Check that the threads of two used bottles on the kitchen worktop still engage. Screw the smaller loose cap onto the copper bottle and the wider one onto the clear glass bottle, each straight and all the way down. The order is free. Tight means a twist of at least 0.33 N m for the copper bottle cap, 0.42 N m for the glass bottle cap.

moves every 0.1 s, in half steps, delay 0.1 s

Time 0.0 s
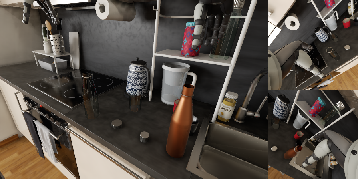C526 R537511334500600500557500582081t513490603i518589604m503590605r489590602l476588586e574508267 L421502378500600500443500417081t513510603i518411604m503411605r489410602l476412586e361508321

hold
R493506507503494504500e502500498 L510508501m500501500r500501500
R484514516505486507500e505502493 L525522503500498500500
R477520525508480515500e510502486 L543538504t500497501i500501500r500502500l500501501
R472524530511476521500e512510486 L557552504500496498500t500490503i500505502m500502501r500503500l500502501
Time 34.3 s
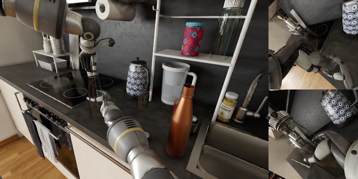C526 R452581397409500542542499591061t513502604i518576605m504576605r490576602l477582589e514579287 L454551396500600500542500409053t513492604i518427606m503427605r490427602l477426592e395486339

Lt500490500i500510500m500511500r500510500l500509500
Lt500501500m500502500l500504500
Lt501486498m500503499r500502500
Lt502469492i499513498m500507498
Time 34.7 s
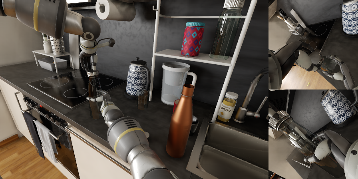C526 R452581397409500542542499591061t513502604i518576605m504576605r490576602l477582589e514579287 L454551396500600500542500409045t513489605i518432606m503432606r490436602l477434592e395486339

Lt504457484i499520496m500511497
L498500502500502500500i499521495m500512497
L498500502500520500500t504459483i499524494m501516496r500502500l500502500
L498502502500544500500i499525494r500503500l500503500
L496502503498570500500
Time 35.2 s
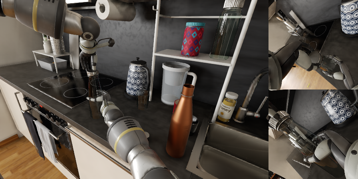C526 R452581397409500542542499591061t513502604i518576605m504576605r490576602l477582589e514578287 L454551396500600500533500405041t514485604i517431606m503431605r489436602l477434592e391489338

L496502503500588500500r500506499
L498502502500596500500
L498502502500596500500
L499502504500592500500t501460483m501516496r501500500
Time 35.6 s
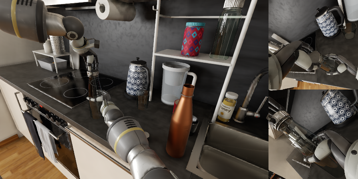C526 R452581397409500542542499591061t513502604i518576605m504576605r490576602l477582589e514579287 L454551396500600499470499405041t515485604i517431606m503431605r489439602l477436592e377501335

L499502504500588500500
L499502504500586500500
L501502504500584498500t500460483r500502499e500536514
L501502504500586498500e511534523
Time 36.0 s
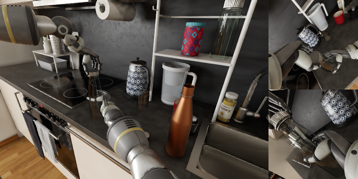C526 R452581397409500542542499591061t514503604i518576605m504576605r490576602l477582589e514578287 L453551396499600500419499442041t515485604i517431606m503431605r490438602l477436592e374509335

L499502504500590500500
L501502504500592500500t500460483r501504499
Rt498542492i499478499m500489499l498499501 L501502504500590498500
L501502504500586498500
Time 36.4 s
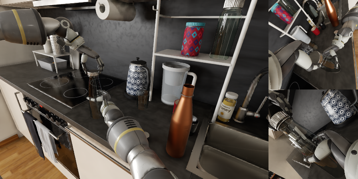C526 R452581397409500542542499591061t514502604i518576605m504576605r490576602l477582589e514579287 L453551396499600500400499494041t516485604i517431605m502431605r489439602l477436592e379510340

Rt498543491i499477499 L502502502500574500500t495460483i501526494r500499500
Rt498544491l499500500 L504502501498558500500t491460483r500497501
L502502502498534500500
Lt488461483m503514496r500502500
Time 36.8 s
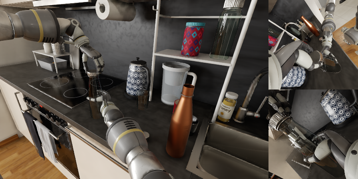C526 R452581397410500543543499590061t514502604i518576605m504576605r490577602l476582589e512580286 L454551397500600500412500547039t522484604i515431605m501433605r490439602l477436592e391508347

Rt498544490i499476498l500501500 L500502500t487461483r500504499
hold
Rt497530497i499484500m500492500r500495500 Lt490472491i501517497m502509498r500501500
Rt499507500i499496500m500498500r500499500 Lt497493499i501504500m501502500r500499500
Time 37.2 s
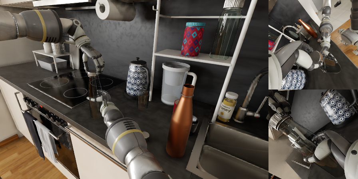C526 R452582397410500544544499590061t514502604i519576605m505576605r491577602l476583589e512580286 L453551397500600500413500549039t522484604i515431605m501433605r489440602l477436592e391508347

Rt499500500i500501500m500501500r500501500 Lt500501500i500499500m500499500
Rt499500500l499501500 Lr500498500l500499500
Rt498500500i499501500m500501500r500501500l499501499 Lt499500500i500499500m500499500r500498500l500498500
Rt499500500m500501500r500501500 Lt499500500i500499500m500499500r500498500
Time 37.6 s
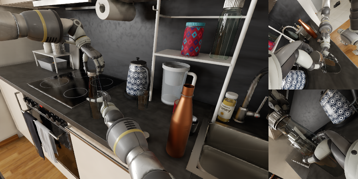C526 R452583397410500543543500590066t515499604i519578605m505578605r491578602l476583589e513579287 L454551397500600500413500550043t524486604i515430605m501432605r489438602l477436592e392508347

Rt499498500i499503500m500504500r500504500l500503499 Lt498503500i500496500m500496500r500496500l500496500
Rt499493500i499505501m499508500r499507500l500504498 Lt494509500i501493500m501493500r500490500l500491500
Rt498491499i499510499m499510500r499510500l501504498 Lt490514500i502490500m502491500r500487500l500490499
Rt499492499m499508500r499508500 Lt490515500i502489500m502490500r500486500l500490498
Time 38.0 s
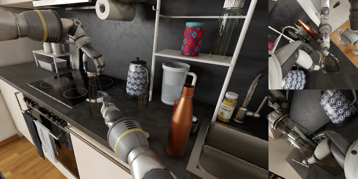C526 R452583397409500542542500591080t513493604i518585605m504585605r490585602l476587586e514579287 L454551397500600500413500550058t519494604i516422606m502425605r489429602l477427592e392508347

Lt494508500l500493498
Lt498502500i501498500m501497500
Li501502500m501500500l500498499
Li500503500m500502500
Li500502500
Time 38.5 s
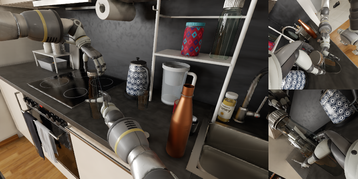C526 R452583397409500542542500591081t513489603i518589604m504589605r490590602l476588586e514579287 L454551397500600500414500550071t513502604i518417606m503419605r489420602l477420590e392508347

Rt500501500 Li500502500m500501500
Li500502500
hold
hold
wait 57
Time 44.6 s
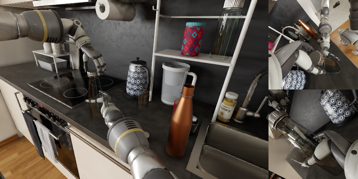C526 R452583397409500542542500591081t513490603i518589604m504589605r490590602l476588586e514579287 L454552397500600500413500550069t513501604i517420606m503420605r489420602l477421590e392508347

hold
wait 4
R517500491 L500482500
R536500483 L500462500
R557500474 L503442495500496500500
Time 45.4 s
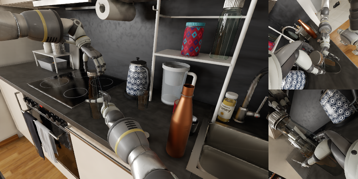C526 R453583397409500542542500591081t513490603i518589604m504589605r490590602l477588586e515580286 L453550397500600500414500550069t513501604i517420606m503420605r489420602l477421590e392507347

R570498468t500502501i500498501m500498500r500498500l500499501 L504434487498492502500m500499500r500499500
R579496460497500494500t500500501i500499500m499500500r500499500l500499500 L508450475492482503500
R580492454494500485500t500501501i500498501m500498500r500498500l500499501e578520454 L513476462487472506500t500501500i500499500l499497499
R564486454488500475500m500499500r499500500 L514500456485468506500
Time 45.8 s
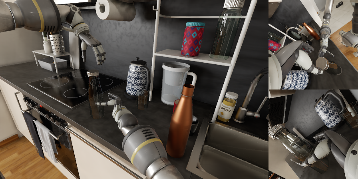C526 R470583388410504542542500591081t513490603i518588605m503589605r490588602l477586587e532587276 L455538393498600496409500541069t513501604i517420606m503420605r489420602l477421590e390503344

R545480461485500468500t500502501r500499500 L515510453484468504500r500499500
R529480465485500466500t500505501i500498500m500498500 L514520454484466504500
R526480468485500464500t500502500i500499500r500498500l500499500 L514524454484466502500m500499500
R522482469483500464500t500505501i500499500m500499500l500499501 L514526454482468501500
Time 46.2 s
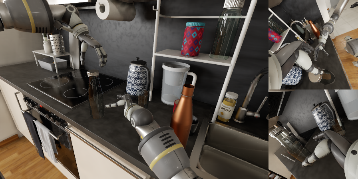C526 R479580380414529541543500590080t513493604i517585605m504587605r490587602l477586587e541586272 L458540382497599484402500518071t513502604i517419606m503420605r489419602l476418589e382505341

R520482471483500464500t500510502i500497501m500498500r500497500l500498501 L514526456482468501500t500501500i500499500m500499500r500499500l500499500
R518480471483500464500t499500500i500499500r500498500l500501500 L514526456484468500500
R520480471485500464500t500502501i500496501m500498500r500497500l500498501 L512526458484468498500i500499500m500499500r500499500
R520480471485500464500t500515502i500489501m500494500l500498501e537448519 L512526458481468497500
